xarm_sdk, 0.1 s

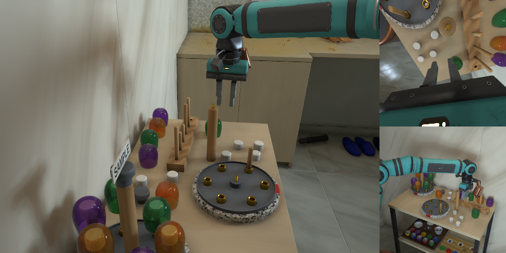R 553 -483 942, 0 1 -100, 98 -19 0, 26. Camera 621 371 1316, 4 -88 -47, -100 -4 0
arm.set_servo_cartesian([552.8, -482.7, 941.9, -179.9, -0.7, 78.9])
arm.set_gripper_position(198)

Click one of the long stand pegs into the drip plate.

arm.set_servo_cartesian([598.4, -529.0, 949.0, -180.1, -0.2, 78.9])
